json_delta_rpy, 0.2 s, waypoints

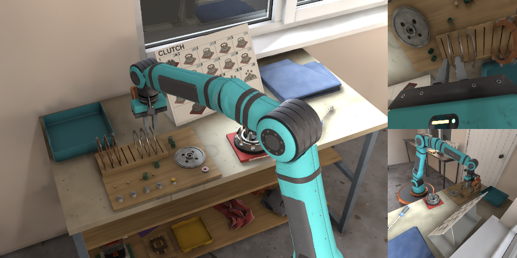R 810 11 122, 1 2 -100, 33 94 2, 16. Camera -161 671 1103, 57 -50 -65, -68 -74 -2

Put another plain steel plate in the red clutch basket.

{"arm": {"position": {"x": -0.1, "y": 0.5, "z": 0.5}, "grip": 0.00}}
